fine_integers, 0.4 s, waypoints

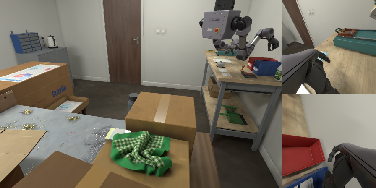R 500 -308 368, -2 -24 -97, 100 -7 0, 14, tips 16 26 108, 23 67 110, 5 44 75, -11 40 67, -27 38 60. L 654 263 218, 42 3 -91, 17 -98 4, 62, tips 15 6 124, 25 -98 126, 5 -44 74, -11 -40 67, -27 -38 60. Base. Camera -1522 -1202 697, 42 80 -43, 89 -46 0
49962,-30826,36832,21636,20197,-2687,1400,1561,2638,10840,2272,6703,10957,500,4374,7460,-1128,3995,6659,-2705,3765,5959,65441,26260,21822,30495,2754,6762,6176,1520,570,12432,2521,-9830,12568,500,-4381,7377,-1130,-4013,6652,-2705,-3765,5959,0,0,0

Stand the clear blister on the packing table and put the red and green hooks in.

49946,-30838,36828,21638,20199,-2697,1440,1555,2653,10840,2268,6669,10966,500,4372,7400,-1115,4052,6586,-2668,3749,6002,64781,27310,15402,30511,5043,6826,6129,1519,578,12409,2531,-9832,12567,500,-4380,7412,-1112,-3997,6599,-2668,-3749,6001,-19,-15,-1
